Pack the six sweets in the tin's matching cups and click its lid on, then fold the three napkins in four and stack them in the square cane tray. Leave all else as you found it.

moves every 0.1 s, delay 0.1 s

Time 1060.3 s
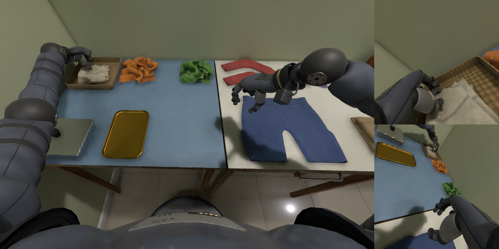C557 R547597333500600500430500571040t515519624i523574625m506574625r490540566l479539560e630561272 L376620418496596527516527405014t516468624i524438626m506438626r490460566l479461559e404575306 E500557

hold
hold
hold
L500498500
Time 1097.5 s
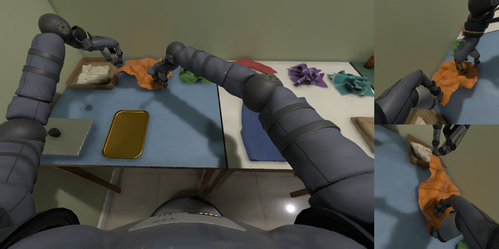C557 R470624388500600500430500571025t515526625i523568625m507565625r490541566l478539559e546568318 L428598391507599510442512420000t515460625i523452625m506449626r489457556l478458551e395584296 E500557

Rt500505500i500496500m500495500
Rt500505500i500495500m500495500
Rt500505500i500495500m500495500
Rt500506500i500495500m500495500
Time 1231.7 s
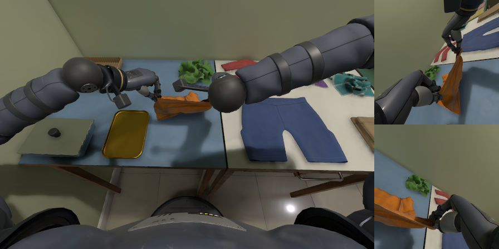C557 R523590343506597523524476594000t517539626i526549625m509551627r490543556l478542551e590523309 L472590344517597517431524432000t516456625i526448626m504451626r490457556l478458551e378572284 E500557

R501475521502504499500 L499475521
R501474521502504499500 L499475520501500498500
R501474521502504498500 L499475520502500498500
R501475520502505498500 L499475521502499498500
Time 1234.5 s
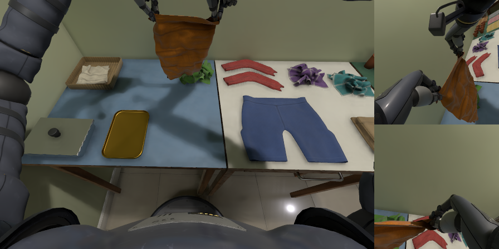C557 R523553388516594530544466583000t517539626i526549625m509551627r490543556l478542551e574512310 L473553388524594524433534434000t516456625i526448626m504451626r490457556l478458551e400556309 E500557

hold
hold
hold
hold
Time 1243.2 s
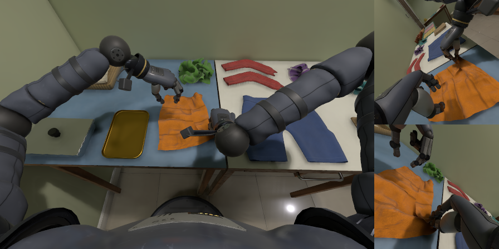C557 R523617323502599517509483598000t516539626i526549625m509551627r490543556l478542551e588539313 L484603347506600500401506490032t515477624i524430625m506430625r490460566l478460559e395573301 E500557

L518502516501517502500
L520505514501517501500
L520506513501516501500
L520506513501516501500
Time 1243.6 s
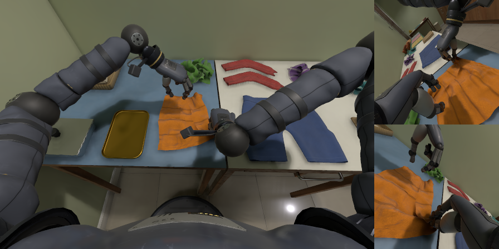C557 R523617323502599517509483598000t516539626i526549625m509551627r490543556l478542551e588539313 L493605353504600499401504516032t515477624i524430625m506430625r490460566l478460559e410573310 E500557

L520506513501517502500
L521506512501517502500
L521506512501517501500
L520505512501516501500
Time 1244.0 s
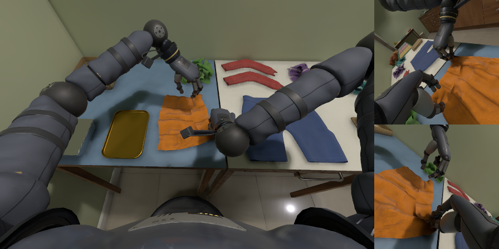C557 R523617323502599517509483598000t516539626i526549625m509551627r490543556l478542551e588539313 L503608360501600500410502544032t515477624i524430625m506430625r490460566l478460559e427570316 E500557

L517505510500514501500
L513504508500511501500
L509503506501507501500
L505501503501504500500
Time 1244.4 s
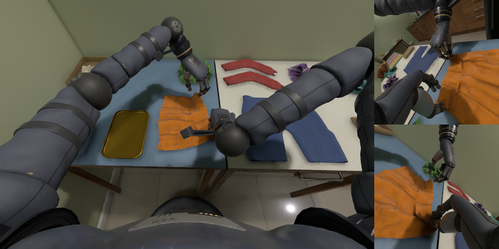C557 R523617323502599517509483598000t516539626i526549625m509551627r490543556l478542551e588539313 L508609363500600499417500556032t515477624i524430625m506430625r490460566l478460559e442567319 E500557

L501500501
hold
hold
hold
L500502500500501500500t500501500i500499500m500499500
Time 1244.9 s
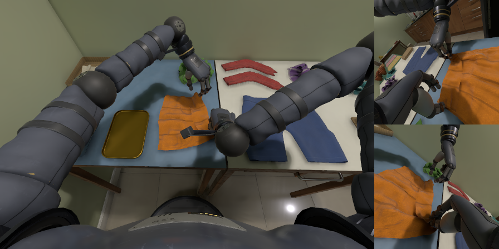C557 R523617323502599517509483598000t516539626i526549625m509551627r490543556l478542551e588539313 L508609363500600500418501558032t515477624i524430625m506430625r490460566l478460559e443567319 E500557

L499504499
L498508497500501501500
L497511496500502500500i500499500m500499500
L497514496500503500500
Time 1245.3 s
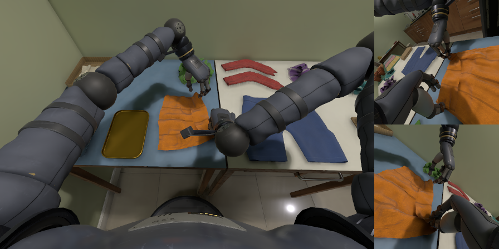C557 R523617323501599517509483598000t516539626i526549625m509551627r490543556l478542551e588539313 L508612362500600500419500559034t515478624i524429625m506429625r490460566l478460559e442568319 E500557

L497516497500503500500e499504499
L498517497500502500500
L498516498
L499514499
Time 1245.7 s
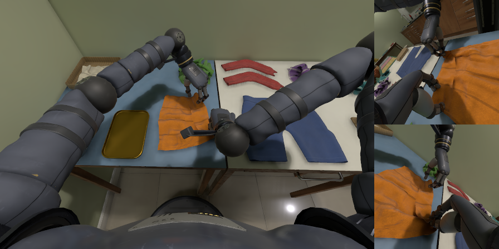C557 R523618323501599517509483598000t516539626i526549625m509551627r490543556l478542551e588539313 L507619361500600500421500562035t515478624i524428625m506428625r490460566l478460559e442571318 E500557

L500511500
L501508500
L500504500
L500502500
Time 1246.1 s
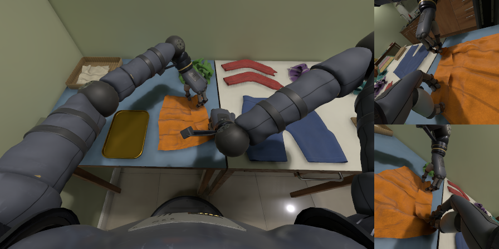C557 R523618323502599517509483598000t516539626i526549625m509551627r490543556l478542551e588539313 L507624361500600500421500562035t515478624i524428625m506428625r490460566l478460559e443573317 E500557

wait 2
Lm500500501
Lt500495500i500504500m500503501
Li500505500m500504500
Lt500495500m500505500
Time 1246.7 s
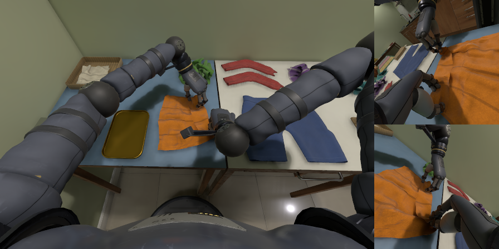C557 R523618323502599517509483598000t516539626i526549625m509551627r490543556l478542551e588539313 L507624361500600500421500562031t515476624i524430625m506430625r490460566l478460559e443573317 E500557

Lt500495500i500505500m500505500
Lt500495500i500505500m500505500
Lt500495500i500505500m500505500
Lt500495500i500505500m500505500
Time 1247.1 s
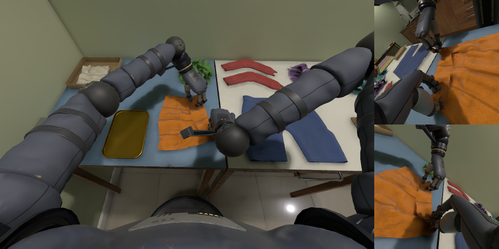C557 R523618323502599517509483598000t516539626i526549625m509551627r490543556l478542551e588539313 L507624361500600500421500562020t515471625i524436625m506436625r490460566l478460559e443573317 E500557

Lt500495500i500505500m500505500
Lt500495500i500505500m500505500
Lt500494500i500506500m500505500
Lt500494500i500506500m500505500
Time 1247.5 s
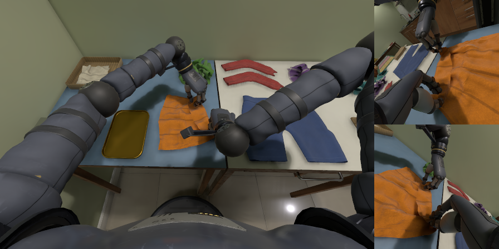C557 R523617323502599517509483598000t516539626i526549625m509551627r490543556l478542551e588539313 L507624361500600500421500562010t515466625i524442626m506441625r490460566l478460559e443573317 E500557

Lt500494500i500506500m500505500
Lt500493499i499507499m500505500
Lt500491499i499507499m500506500
Li499507498m500506499
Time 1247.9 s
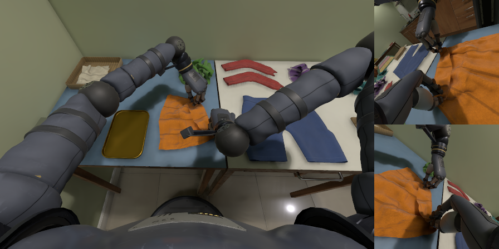C557 R523617323502599517509483598000t516539626i526549625m509551627r490543556l478542551e588539313 L507624361500600500421500562001t515463625i524447626m506446626r490460566l478460559e443573317 E500557

Lt500495498i499504499m500502499
L499502500t501486496i498506498m499506497r500500499
Lt502479492i497509496m499509495r500500497l501500498
Lt503474490i496512495m499511494
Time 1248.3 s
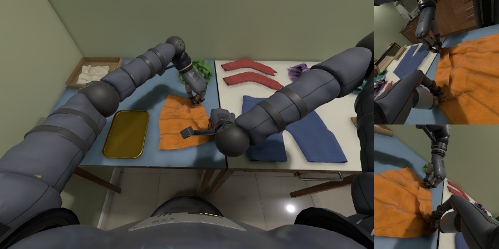C557 R523618323502599517509483598000t516539626i526549625m509551627r490543556l478542551e588539313 L507624361500600500421500562000t514462626i524449626m506447626r490460565l478460559e443573317 E500557

Lr500500497l501499497
Lr500500497
Ll500500498
Lr500500497l500500498
Ll500500498
Lr500499497l500499498
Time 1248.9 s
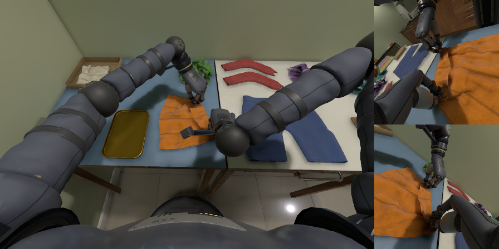C557 R523617323502599517509483598000t516539626i526549625m509551627r490543556l478542551e588539313 L507624361500600500421500562000t514462626i524449626m507447626r490460559l479460554e443573317 E500557

L500501500t503475490l500499498
R500498500500499500500t501521492 L500499500t503477491i497511496m499510495l500499498
R500495501500498500500i495491496m497490494 L500495500t503478492i497510496r499499498l500499498
R500491501500497500500t501520492 L499489500
R500487501500496500500m497490495 L499483500t502479492r500499499
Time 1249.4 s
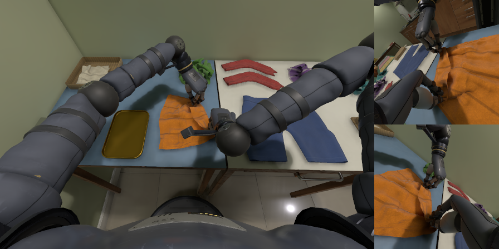C557 R523616323501599517507483598000t516539626i526549625m508551627r490543556l478542551e590537312 L506622361500600500421500562000t515462626i524450626m507448626r490459557l478458552e442572317 E500557

R500484502500496500500 L498478500m498509496r500498499
R501483503500495500500t501519493e510483491 L497476499t502480493i497509497
R502483504500493500500 L494476499500497500500
R502483504500492500500 L491477500500493500500
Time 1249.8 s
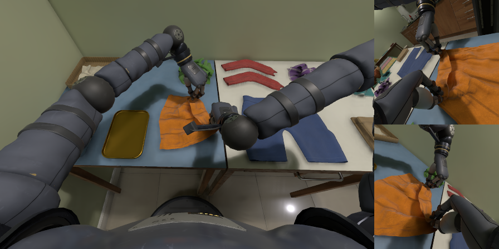C557 R523609324500599517500483599000t515539625i525549625m507551626r490543556l478542551e595530308 L505612361500600500421500561000t514461626i524450626m506448626r490457556l478458551e439568318 E500557

R502482504500491500500 L489478500500491500500
R503482504500491500500 L488478500500490500500e478491500
R503482504500492500500 L488478500500490500500
R503483504500492500500 L488479499499490500500
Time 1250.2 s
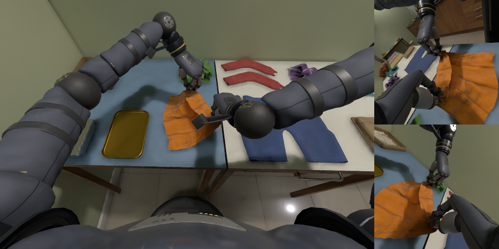C557 R524601326498599517487483598000t515539625i525549625m507551626r490543556l478542551e603524301 L500602361500600500413500550000t514462626i524450625m506449626r490457556l478458551e429565318 E500557

R503485504500493500500e514489484 L489483499499492500500
R502488503500495500500 L492487500500494500500
R501493502500497500500 L495491500500496500500
R501496501500498500500 L496494500500497500500
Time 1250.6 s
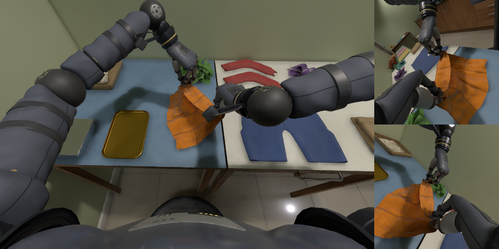C557 R525595328496599517478483596000t515539625i525549625m507551626r490543556l478542551e608521296 L496596361500600500408500540000t514462626i524450625m506449626r490457556l478458551e424564317 E500557

R501498501
hold
hold
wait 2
R500498500500499500500 L499498499500499500500
